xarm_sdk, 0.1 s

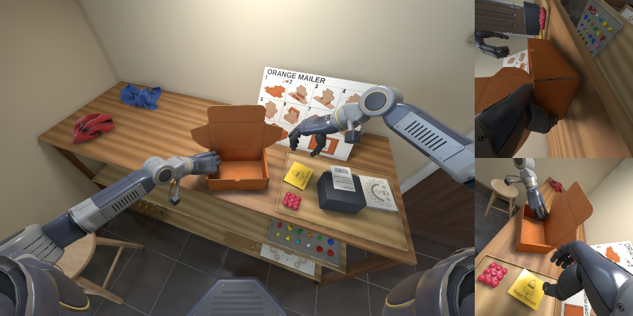R 512 -214 965, 0 -1 -100, 50 87 0, 45, tips 15 17 124, 22 76 125, 4 76 125, -12 77 122, -28 80 109. L 555 110 830, 71 0 -70, -2 100 -2, 4, tips 10 -41 123, 21 -60 124, 4 -60 125, -12 -60 122, -27 -61 110. Base. Head 0 50. Camera 110 2 1411, 64 0 -77, 0 -100 0
right.set_servo_cartesian([512.4, -214.4, 965.1, -179.7, 0.1, 150.2])
right.set_gripper_position(395)
right.move_thumb(15.3, 16.8, 124.2)
right.move_index(21.5, 76.4, 125.1)
right.move_middle(3.9, 76.3, 125.2)
right.move_ring(-12.4, 77.1, 121.6)
right.move_little(-27.8, 79.6, 109.4)
left.set_servo_cartesian([554.5, 109.6, 830.1, -178.5, 45.5, -178.0])
left.set_gripper_position(40)
left.move_thumb(10.3, -40.5, 122.7)
left.move_index(21.2, -60.0, 123.7)
left.move_middle(4.0, -60.0, 125.2)
left.move_ring(-12.0, -60.5, 121.8)
left.move_little(-27.1, -60.9, 109.6)
base.move(0.0, 0.0, 0.0)
head.move(0.0, 50.4)

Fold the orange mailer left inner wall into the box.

right.set_servo_cartesian([512.8, -216.1, 964.3, -179.8, 0.0, 150.2])
right.move_thumb(15.1, 17.3, 123.9)
right.move_index(21.8, 76.8, 125.9)
right.move_middle(3.9, 76.3, 125.1)
right.move_ring(-12.4, 77.2, 121.5)
right.move_little(-27.4, 78.9, 109.3)
left.set_servo_cartesian([554.9, 108.2, 830.0, -178.4, 45.6, -177.9])
left.set_gripper_position(0)
left.move_thumb(11.3, -52.5, 117.7)
left.move_index(20.3, -57.9, 122.7)
left.move_middle(4.0, -54.0, 122.3)
left.move_ring(-11.7, -57.6, 120.9)
left.move_little(-27.4, -59.9, 109.4)
base.move(0.1, -0.2, 0.0)
